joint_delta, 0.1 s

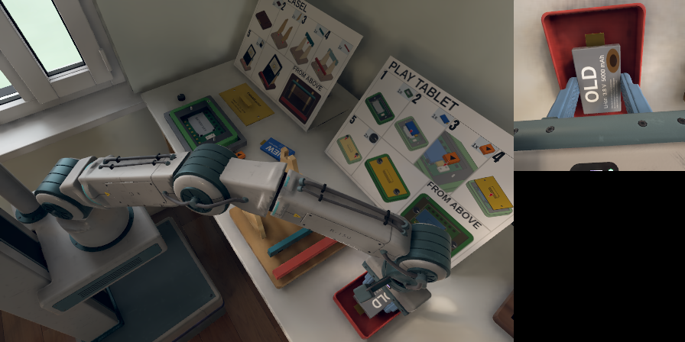R joints 49 60 -11 41 9 80 -52, 481 -556 788, 0 1 -100, 7 100 1, 51. Torso joints 333. Camera 173 -568 1473, 34 49 -80, 81 -58 -2

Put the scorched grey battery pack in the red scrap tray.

R499503501512500484499490
